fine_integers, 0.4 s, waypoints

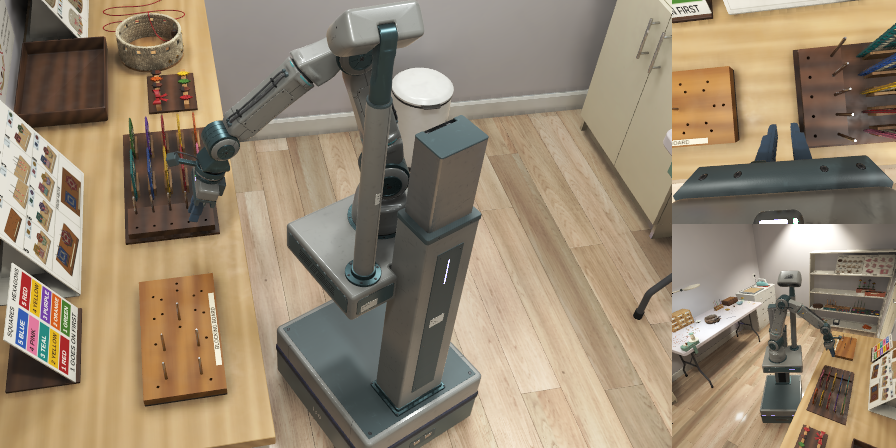R 198 454 116, 13 31 -94, 92 -40 0, 18. Base. Camera -1066 977 1458, 56 -42 -71, -56 -82 4
19845,45405,11625,-24388,-16057,-4281,1843,0,0,0

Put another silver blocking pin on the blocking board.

28969,38602,10414,-24415,-16068,-4294,1843,14,2,1
